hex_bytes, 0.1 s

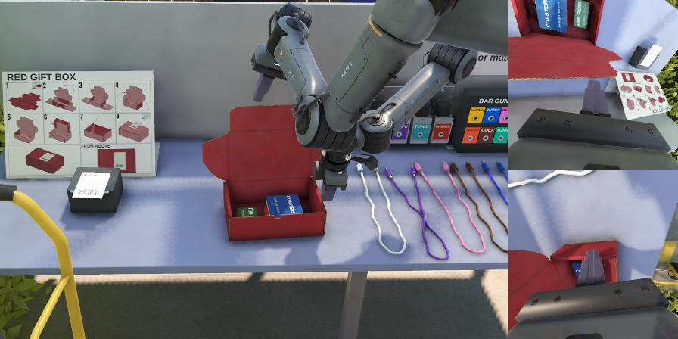R 203 893 1228, -3 97 26, 12 26 -96, 0. L 25 675 1343, -35 93 9, -93 -34 -12, 0. Base. Camera 997, 1 56 83, 100 -2 0

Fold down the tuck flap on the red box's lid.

80481183B800800800FFF800800800800800800FEA800800800
